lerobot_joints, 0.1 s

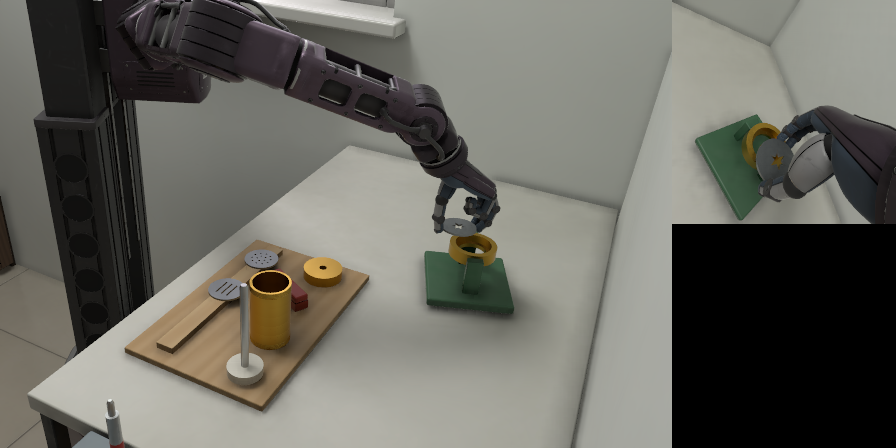R joints -59 117 38 79 120 -34 -17, 555 -392 121, -1 0 -100, 96 27 -1, 48, tips 13 6 105, 20 67 106, 5 67 105, -8 35 50, -18 34 45. Torso joints 589. Base. Camera 335 -1200 569, 4 87 -49, 100 -1 6
{"j1.pos": -58.9, "j2.pos": 117.3, "j3.pos": 37.6, "j4.pos": 78.6, "j5.pos": 120.0, "j6.pos": -34.5, "j7.pos": -16.7, "grip.pos": 60, "thumb_x.pos": 12.7, "thumb_y.pos": 5.7, "thumb_z.pos": 104.6, "index_x.pos": 19.6, "index_y.pos": 66.6, "index_z.pos": 105.7, "middle_x.pos": 5.1, "middle_y.pos": 66.8, "middle_z.pos": 105.2, "ring_x.pos": -8.1, "ring_y.pos": 35.0, "ring_z.pos": 49.5, "little_x.pos": -18.1, "little_y.pos": 33.9, "little_z.pos": 45.3, "t1.pos": 588.8, "forward.pos": 0.0, "left.pos": 0.0, "turn_left.pos": 0.0}

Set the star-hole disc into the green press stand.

{"j1.pos": -65.1, "j2.pos": 123.2, "j3.pos": 39.8, "j4.pos": 70.2, "j5.pos": 130.4, "j6.pos": -33.9, "j7.pos": -26.5, "grip.pos": 41, "thumb_x.pos": 12.8, "thumb_y.pos": 12.8, "thumb_z.pos": 104.4, "index_x.pos": 19.2, "index_y.pos": 63.3, "index_z.pos": 105.5, "middle_x.pos": 5.1, "middle_y.pos": 63.1, "middle_z.pos": 104.5, "ring_x.pos": -8.2, "ring_y.pos": 35.1, "ring_z.pos": 49.3, "little_x.pos": -17.8, "little_y.pos": 33.9, "little_z.pos": 45.3, "t1.pos": 588.2, "forward.pos": -0.2, "left.pos": 0.1, "turn_left.pos": 0.0}
